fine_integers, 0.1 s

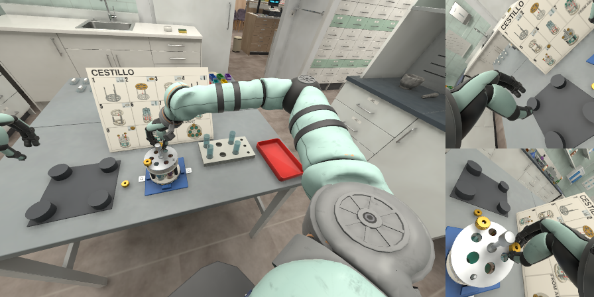R 540 -138 114, -1 0 -100, 84 55 -1, 16, tips 13 26 104, 19 55 105, 6 54 104. L 587 134 202, 0 0 -100, -94 34 0, 29, tips 12 -19 104, 20 -61 105, 5 -61 105. Base. Camera 142 -53 495, 52 -47 -71, -60 -79 9
54032,-13805,11442,-14920,-27615,111,1565,1347,2613,10376,1949,5451,10502,557,5425,10448,58736,13372,20203,-18095,25668,66,2943,1206,-1858,10435,1981,-6065,10549,497,-6057,10531,0,0,0

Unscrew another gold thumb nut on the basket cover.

54156,-13791,11501,-8432,-30249,27,105,1362,3540,10143,1874,4911,10396,554,5095,10350,58728,13388,20204,-18097,25669,63,2956,1219,-1834,10437,1965,-6119,10546,493,-5979,10527,-3,2,0
